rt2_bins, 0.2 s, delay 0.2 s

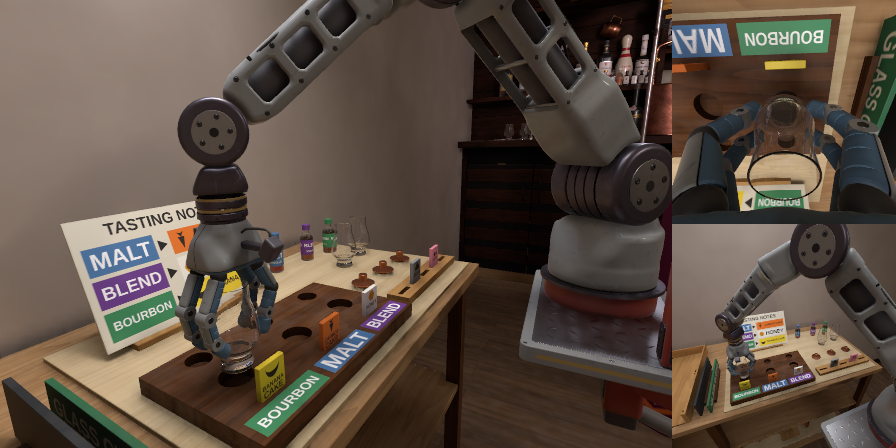R 713 437 100, 1 0 -100, 4 100 0, 49, tips 19 -32 146, 18 33 146, -18 33 146, -18 -32 146. Base. Camera 361 754 336, 51 -84 -21, -86 -51 -3

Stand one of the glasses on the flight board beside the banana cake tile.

0 128 128 128 128 128 128 186 128 128 128 128 128 128 128 128 128 128 128 128 128 128 128
